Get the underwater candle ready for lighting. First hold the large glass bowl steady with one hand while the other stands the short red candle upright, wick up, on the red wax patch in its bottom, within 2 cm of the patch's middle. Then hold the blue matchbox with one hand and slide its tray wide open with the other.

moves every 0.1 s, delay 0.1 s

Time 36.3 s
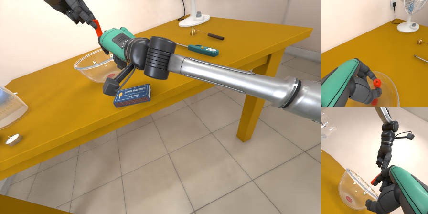C541 R451532355450557565453419534023t515520624i515573625m507543574r490540566l478539560e551536263 L436509385544590502521491403007t515468625i515437625m507455565r490458558l478458552e403486279

R494499504 L479500499492484493500
L487500499495490496500
R500500500 L494500500497495498500
hold
R500499500
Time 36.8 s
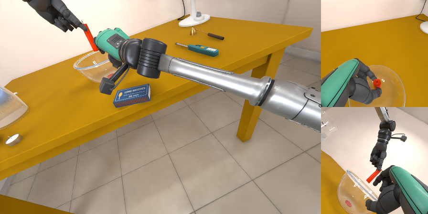C541 R449532357449555566453418532023t515520624i515573625m507543574r490540566l478539560e548537263 L428509385553585503539478411007t515468625i515437625m507455565r490458558l478458552e403486280

hold
L500499499
hold
R500500500t500502500i500498500
R499501503t501503500i501498500m500500499
R497502506t501507499i501494499m500500497r500500497l501500498
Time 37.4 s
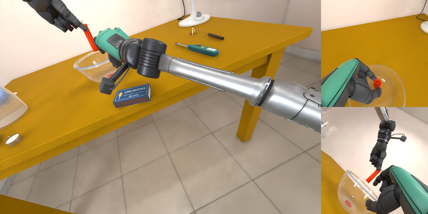C541 R449531357449555566453418532023t515520624i515573625m507543574r490540566l478539560e548537263 L428509385553585503539478411007t515468625i515437625m507455565r490458558l478458552e403486280

R495504510t500501500i500500501m499500500r500499500l501500500
R493506513t500504500i500497500m500500499r500500499l500500499
R493507512t499499501i499501501m500500502r500500502l500500501
R494507509i500499500r500500501
R497505506t500504499i500494499m500501500r500500499l501500500
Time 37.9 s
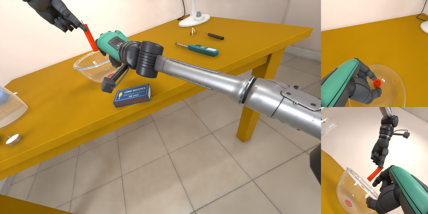C541 R446534362449555566453418532016t515525624i515570625m506543573r490540565l479539559e541535263 L428509385553585503539478411007t515468625i515437625m507455565r490458558l478458552e403486280

R498503503t500502500i500497500m500501501r500500501l500500501
R499501501t500504499i500497499m500501500r500501500l500501500
Rt500506499i500495499m500500498r500501498l500501498
Rt500499500i499500500m500500501r499500500l501500500
Rt500500501i500500501m500500501r500499501l500499501
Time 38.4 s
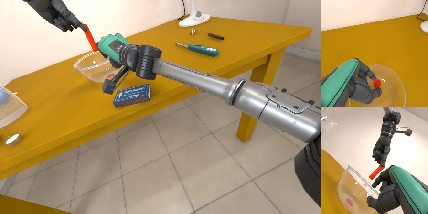C541 R445536364449555566453418532009t515530623i515565624m506544573r490541565l479540558e538535263 L428509385553585502539478411007t515468625i515437625m507455565r490458558l478458552e403486280

Rt500501501i500498501
hold
Rt500505500i500495500
Rt500505500i501494500
Rt500505500i500499500
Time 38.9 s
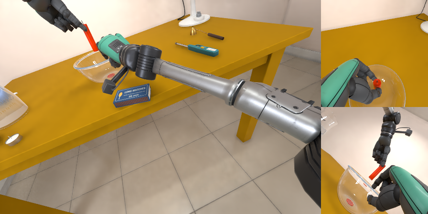C541 R445536364449555566453418532005t515533625i515563626m507544574r490540566l478539560e538535263 L428509385553585502539478411007t515468625i515437625m507455565r490458558l478458552e403486280

Rt500505500
Rt500505500
Rt500505500
Rt500505500
Rt500502499i501497499
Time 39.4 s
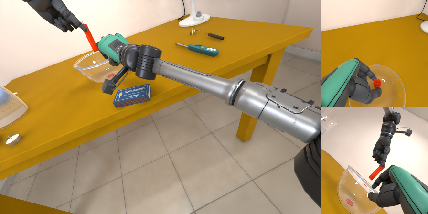C541 R445536364449555566453418532000t515539625i515563626m506544574r490540566l478539560e538535263 L428509385553585502539478411007t515468625i515437625m507455565r490458558l478458552e403486280

Rt500504498i501493498m500499499r500501499l501501499
Rt500505497i501491497m500500497r500500497l501500497
Ri501491498
Rm500500497r500500497l501500497
Rm500500497r500500497l501500497
Rm500500497r500500497
